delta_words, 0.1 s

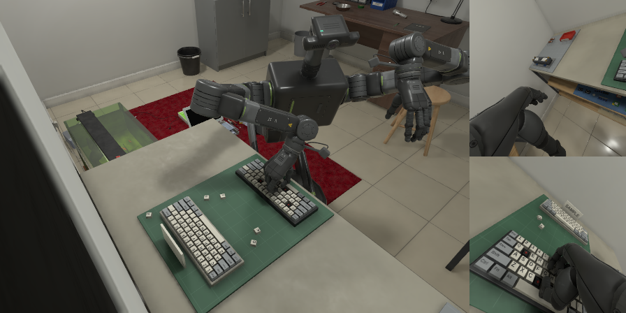R 133 719 666, 2 100 0, -80 2 -60, 6, tips 18 31 107, 18 62 108, 6 43 73, -10 40 64, -22 39 58. L 481 511 724, 0 100 0, -13 0 99, 96, tips 15 12 123, 21 -106 124, 4 -106 125, -13 -107 122, -28 -104 102. Base. Camera 754, -1 65 76, 100 2 0

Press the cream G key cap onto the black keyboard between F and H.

R left 1 up 2 away 2 tipleft 1 close 4t500504500i500495500m500500501r500500502l501500501 L right 0 tipaway 0 B500500500
